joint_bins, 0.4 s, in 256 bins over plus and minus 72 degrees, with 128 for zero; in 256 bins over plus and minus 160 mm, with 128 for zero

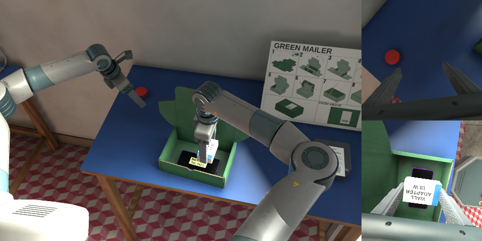R joints 100 30 -95 97 -82 88 -22, 618 -125 113, 0 0 -100, -100 2 0, 80. L joints 101 37 -101 80 97 -66 4, 779 214 122, 30 -22 -93, -62 -78 -2, 100. Torso joints 598. Base. Camera -37 -312 1080, 59 25 -76, 32 -94 -6

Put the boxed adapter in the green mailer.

128 128 128 128 128 128 128 153 121 116 132 88 134 130 110 199 128 128 128 128
